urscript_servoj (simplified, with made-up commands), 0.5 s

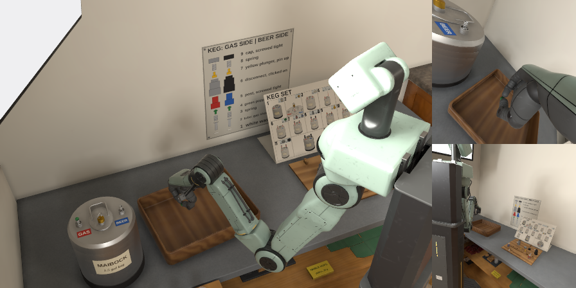R joints -13 17 130 -14 -111 12, 569 86 961, 0 -1 -100, 99 -14 0, 0, tips 22 43 128, 25 66 131, 8 53 78, -13 51 69. Torso joints 590. Base. Camera -234 819 2115, 51 -58 -64, -76 -64 -3
servoj([-0.2317, 0.2977, 2.2651, -0.2452, -1.9433, 0.2084])
rq_move(255)
set_thumb([0.022, 0.043, 0.128])
set_index([0.025, 0.066, 0.131])
set_middle([0.008, 0.053, 0.078])
set_ring([-0.013, 0.051, 0.069])
set_torso([0.590])
set_base([0.000, 0.000, 0.0000])

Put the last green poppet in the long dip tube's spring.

servoj([-0.3621, 0.5447, 2.0579, -0.2397, -1.9815, 0.2078])
set_thumb([0.023, 0.047, 0.127])
set_index([0.026, 0.063, 0.129])
set_base([0.000, 0.000, -0.0001])
